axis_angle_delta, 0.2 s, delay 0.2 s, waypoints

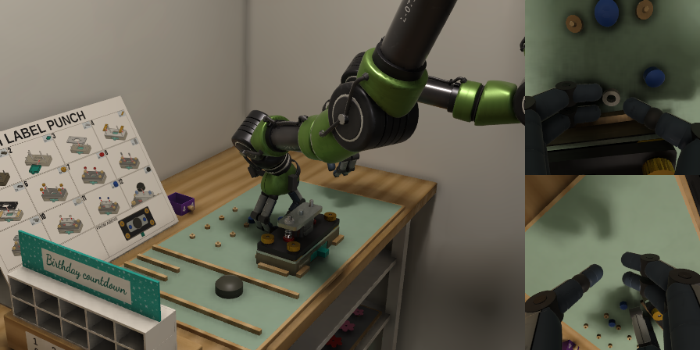R 443 -233 111, 0 0 -100, -86 51 0, 19, tips 0 -19 145, 12 18 146, -12 17 146. L 489 -59 16, 0 0 -100, -26 -96 0, 20, tips 0 19 129, 12 -18 131, -12 -18 130. Base. Camera -110 1019 630, 48 -80 -37, -85 -52 2

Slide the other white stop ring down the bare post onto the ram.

right position: 0.0 0.1 0.1; rotation: 0.01 -0.39 0.92 0.5; gripper: 2.0; thumb: 0.0 0.0 0.0; index: 0.0 0.0 0.0; middle: 0.0 0.0 0.0
left position: 0.0 -0.1 -0.8; rotation: -0.21 0.97 -0.13 0.4; gripper: 2.0; thumb: 0.0 0.0 0.0; index: 0.0 0.0 0.0; middle: 0.0 0.1 0.0
base: 0.0 0.0 0.0
